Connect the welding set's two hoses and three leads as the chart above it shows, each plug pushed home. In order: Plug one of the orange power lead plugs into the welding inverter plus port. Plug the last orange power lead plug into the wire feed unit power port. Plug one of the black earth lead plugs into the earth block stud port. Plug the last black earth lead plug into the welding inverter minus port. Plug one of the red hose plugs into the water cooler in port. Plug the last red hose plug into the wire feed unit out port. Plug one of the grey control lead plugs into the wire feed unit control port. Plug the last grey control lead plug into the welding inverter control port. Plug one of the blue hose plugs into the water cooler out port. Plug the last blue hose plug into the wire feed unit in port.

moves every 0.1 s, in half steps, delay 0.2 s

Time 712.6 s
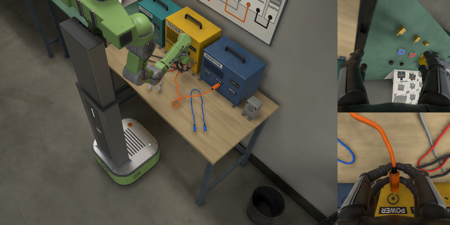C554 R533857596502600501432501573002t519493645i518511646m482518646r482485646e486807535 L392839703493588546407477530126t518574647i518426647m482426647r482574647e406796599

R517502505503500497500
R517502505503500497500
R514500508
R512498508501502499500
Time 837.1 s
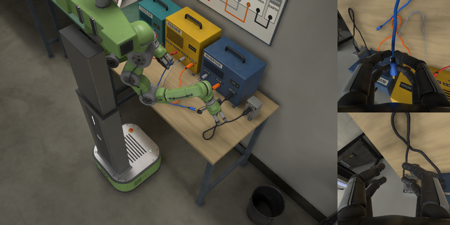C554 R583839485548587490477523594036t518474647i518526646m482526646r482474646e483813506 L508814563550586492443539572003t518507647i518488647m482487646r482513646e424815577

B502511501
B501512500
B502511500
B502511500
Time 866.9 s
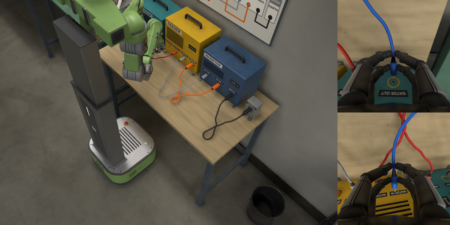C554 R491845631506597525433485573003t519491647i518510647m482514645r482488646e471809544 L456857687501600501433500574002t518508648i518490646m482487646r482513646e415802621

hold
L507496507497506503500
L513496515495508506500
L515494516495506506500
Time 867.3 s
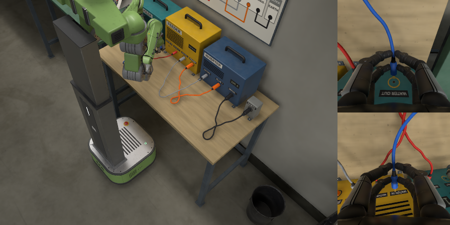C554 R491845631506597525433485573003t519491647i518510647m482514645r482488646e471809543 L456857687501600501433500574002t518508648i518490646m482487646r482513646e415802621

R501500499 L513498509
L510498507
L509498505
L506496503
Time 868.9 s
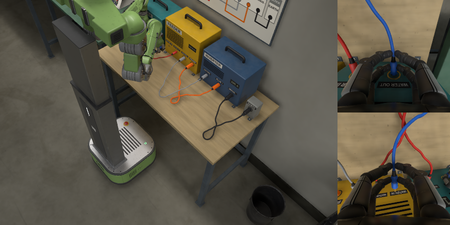C554 R490845630506597526433485572003t519491647i518510647m482514645r482488646e471809543 L462856692498600497435501576002t518508648i518490646m482487646r482513646e422798630

L500494497
L497496494
L495496493
hold
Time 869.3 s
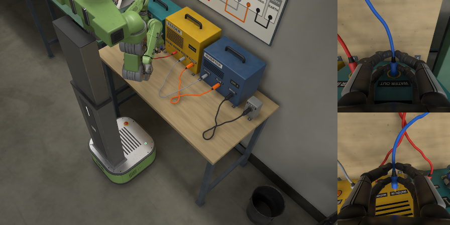C554 R491845631506597525433485573003t519491647i518510647m482514645r482488646e471809543 L462856693498600498436500577002t518508648i518490646m482487646r482513646e422798630

hold
hold
hold
hold
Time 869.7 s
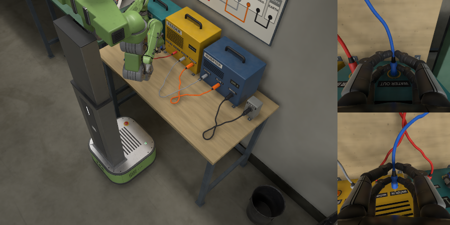C554 R491845631506597525433485573003t519491647i518510647m482514645r482488646e471809543 L462856693498600498436500577002t518508648i518490646m482487646r482513646e421798629

hold
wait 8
R497502503492500500500 L498498496t500466477i500543470r500459472
R495506512482500502500 L501498499t500477485i500532481m500530482r500469482
R494510521473500505500 Lt500499495i500507495m500507495r500492495
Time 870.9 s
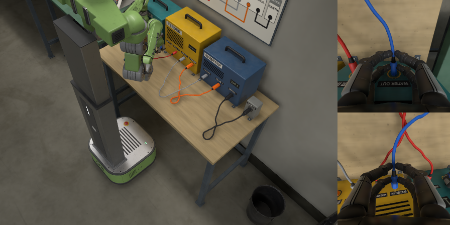C554 R491845631506597525433485573003t519491647i518510647m482514645r482488646e471809543 L462856693498600498436500577002t518508648i518490646m482487646r482513646e421798629

R497518527469500507500 L500492497t500516498i500487500m500489500r500510500
R508538532473500505500 L491472489t500518499i500482501m500485501r500513500
R523552534485500502500 L477448481501500499500i500481502m500484502r500513501
R531544531 L455436478508496497500t500505501i500492501m500493501r500507501
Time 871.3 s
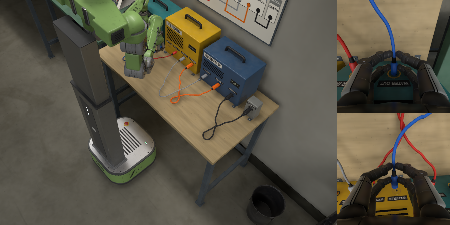C554 R490848634503600508433496574003t519491647i518510647m482514645r482488646e473804556 L462856692498600498436500577008t518513645i518489644m482486645r482516646e421798629

R531522526500500500500 L436436484518492495500r500501501
R520504513 L416454499531486490500i500501500m500501500r500499500
L404476515539482487500
L398488522540480486500i500501500m500501500
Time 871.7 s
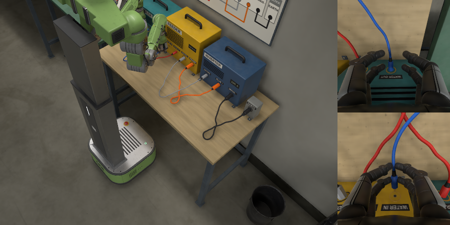C554 R495856641502600500433501575003t519491647i518510647m482514645r482488646e477801566 L454844690501600505434497575038t518527647i518473646m482473646r482527647e415798622

L398492522538480486500
L399492521532480489500
L400494520527480492500
L400494517520480496500
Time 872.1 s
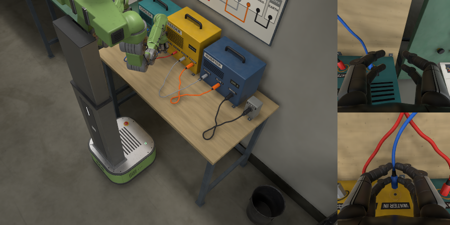C554 R496856642502600501433501575003t519491647i518510647m482514645r482488646e477801567 L434841695509594532424486563037t518526647i518474646m482473646r482526647e403806606

L397494514514480499500
L397494511509478502500
L400496511504478504500
L406496511502480504500
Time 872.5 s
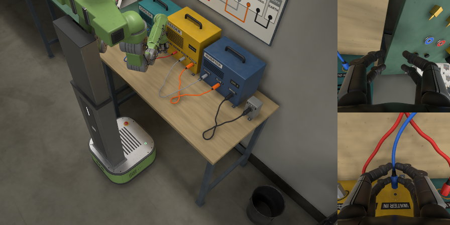C554 R496856642502600501433501575003t519491647i518510647m482514645r482488646e477801567 L413839700507588547415481549036t518526647i518474646m482474646r482526647e399809598

L413496509502482504500
L429496506502484504500
L448496503502488504500
L472496501
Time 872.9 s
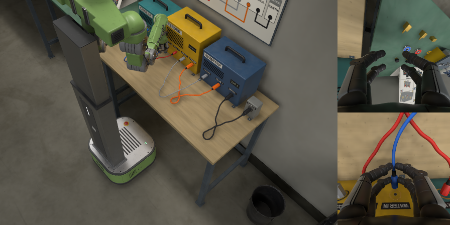C554 R496856642502600501433501575003t519491647i518510647m482514645r482488646e477801567 L394839702499587549409479537036t518526647i518474646m482474646r482526647e399809599

hold
hold
hold
hold
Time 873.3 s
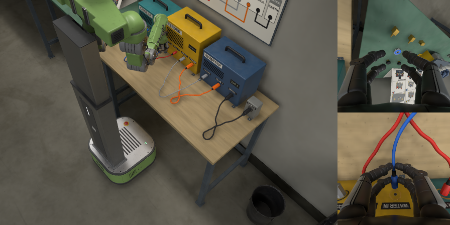C554 R496856642502600501433501575003t519491647i518510647m482514645r482488646e477801567 L386838703495587549408477532036t518526647i518474646m482474646r482526647e399809600

hold
R506498505497500503500
R512496511496500504500
R513494512499502504500
R512498508
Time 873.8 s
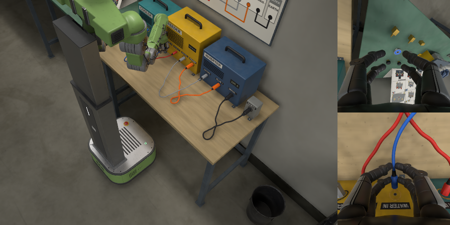C554 R497856643501600500433501575003t519491647i518510647m482514645r482488646e477800568 L386838703495587549408477532036t518526647i518474646m482474646r482526647e399809600

R510498507
R510496507
hold
hold
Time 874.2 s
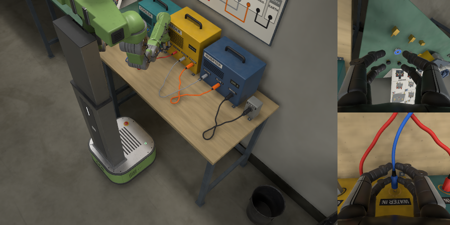C554 R499856645499600499434500575003t519491647i518510647m482514645r482488646e479798571 L386839703495587549408477532036t518526647i518474646m482474646r482526647e399809600

hold
R510500507
R516498512
R520496516
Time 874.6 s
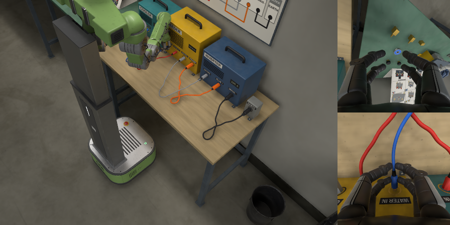C554 R500856646499600499434500575003t519491647i518510647m482514645r482488646e480798572 L386838703495587549408477532036t518526647i518474646m482474646r482526647e399809600

R520498513
R519496512
hold
R507500504
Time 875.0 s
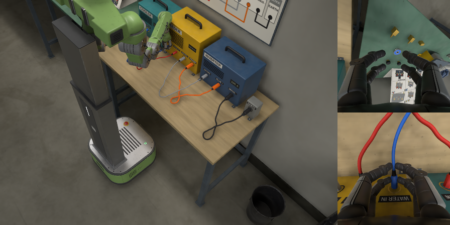C554 R501856647499600499434500575003t519491647i518510647m482514645r482488646e481796574 L386838703495587549408477532036t518526647i518474646m482474646r482526647e399809600

R503498500
R500498497
R497498494
hold
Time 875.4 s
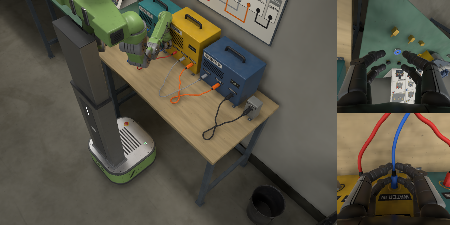C554 R502856648499600499434500575003t519491647i518510647m482514645r482488646e481796574 L386838703495587549408477532036t518526647i518474646m482474646r482526647e399809600

hold
hold
hold
hold
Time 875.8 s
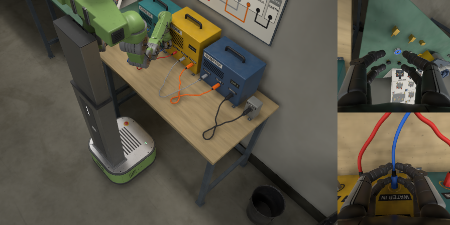C554 R502856647499600499434500575003t519491647i518510647m482514645r482488646e481797573 L387839703495587549408477532036t518526647i518474646m482474646r482526647e399809600

R500500497t500529481i500460472m500463477r500537476
R501500499t500512491i500479487m500481490r500519489
Rt500491498i500506498m500503499r500495499
R500494497t500484500i500516500m500512501r500487501
R490472488t500482501i500519501m500514502r500486502
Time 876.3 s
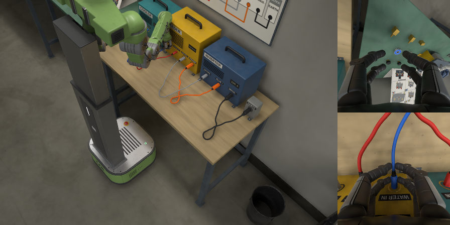C554 R502856648499600500434500575004t519490646i518510646m482514645r482487645e481797573 L386838703495587549408477532036t518526647i518474646m482474646r482526647e399809600

R483446474t500490501i500514502
R494434451503502497500i500505500m500504500r500496500
R514438431505504491500t500501500
R539462416508506488500i500499500m500499500r500501500e493512425 Le499502501
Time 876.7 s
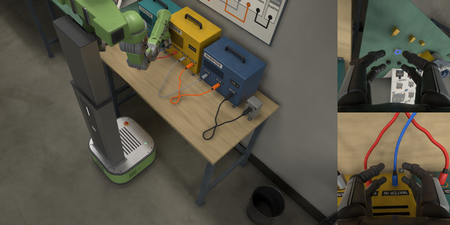C554 R500849645500600500434500575038t519473647i518527647m482527647r482473647e480797571 L387839703495587549408477532036t518526647i518474646m482474646r482526647e399809600

R560482411509508487500
R570494409512510487500
R574496411512510487500
R573496409511510485500
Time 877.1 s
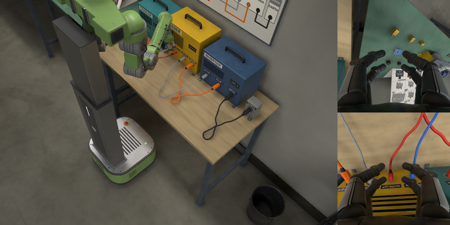C554 R509842628508599507438499578037t519474647i518526647m482526646r482474647e478800556 L386839703495587549408477532036t518526647i518474646m482474646r482526647e399809600

R570494409511510485500
R569496408509510487500
R570496409505510488500
R570496412504510490500
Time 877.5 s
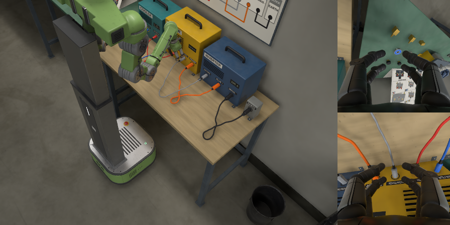C554 R524841611518597516443497582036t519474647i518526647m482526647r482474647e476806540 L387839703495587549408477532036t518526647i518474646m482474646r482526647e399809600

R573496415504510490500
R574498414502510489500
R574496414501510487500
R570496407500510489500
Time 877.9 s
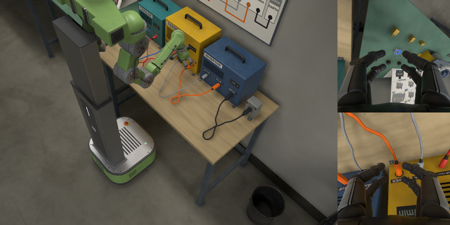C554 R539840593525595518448497586036t519474647i518526647m482526646r482474647e474808531 L387838703495587549408477532036t518526647i518474646m482474646r482526647e399809600

R564496401500510489500
R558498393497510489500
R552498390494512492500
R546496388493512493500
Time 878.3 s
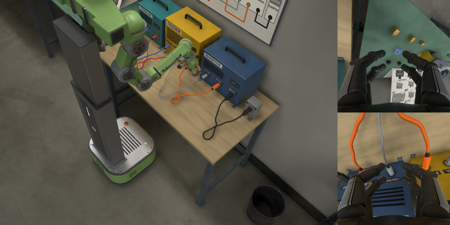C554 R553840574533593517454500589036t519474647i518526647m482526646r482474647e472809526 L387838703495587549408477532036t518526647i518474646m482474646r482526647e399809600

R542498387491512492500
R538498382490512491500
R535498383490512493500
R531498381490510493500
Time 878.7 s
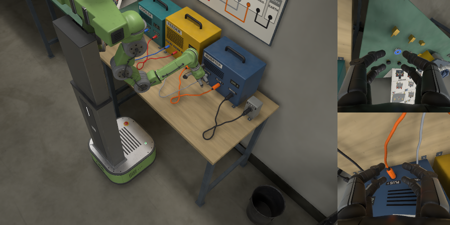C554 R563839551539592510461506592036t519474647i518526647m482526646r482474647e470809524 L387838703495587549408477532036t518526647i518474646m482474646r482526647e399809600

R526498383488510492500
R518498386488512492500
R511498388488512492500
R504498392490512493500
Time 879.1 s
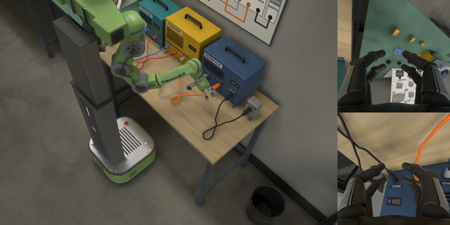C554 R569839528543590501468514594036t519474647i518526647m482526646r482474647e470810523 L387838703495587549408477532036t518526647i518474646m482474646r482526647e399809600

R499498404490510493500
R503498423491508495500
R506500443493506496500
R506500470497504497500
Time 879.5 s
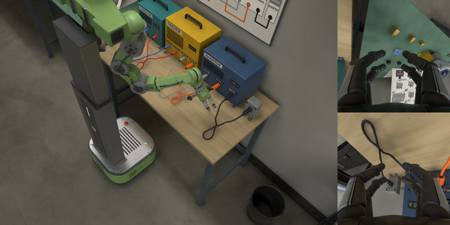C554 R570839507547588493476521595036t519474647i518526647m482526647r482474647e470810522 L387838703495587549408477532036t518526647i518474646m482474646r482526647e399809600

R502498489
R500498497
hold
hold
hold
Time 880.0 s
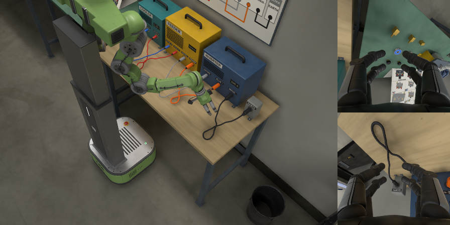C554 R572839501548587490478523595036t519474647i518526647m482526646r482474647e470810522 L387838703495587549408477532036t518526647i518474646m482474646r482526647e399809600

R499500501
hold
hold
hold
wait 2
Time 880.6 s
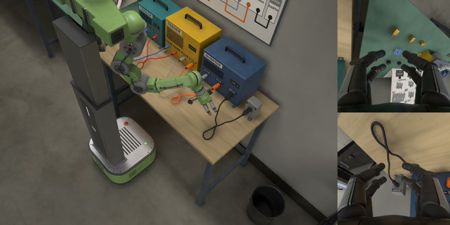C554 R571839501548587490478523595036t519474647i518526647m482526647r482474647e470811522 L387838703495587549408477532036t518526647i518474646m482474646r482526647e399809600

hold
hold
hold
hold
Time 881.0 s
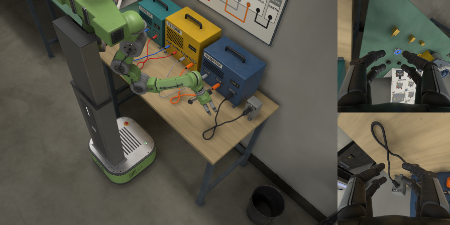C554 R571839501548587490478523595036t519474647i518526647m482526646r482474647e470811522 L387838703495587549408477532036t518526647i518474646m482474646r482526647e399809600

hold
hold
hold
hold
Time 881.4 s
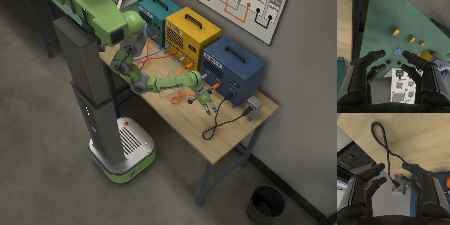C554 R571839501548587490478523595036t519474647i518526647m482526646r482474647e470811522 L387838703495587549408477532036t518526647i518474646m482474646r482526647e399809600

done
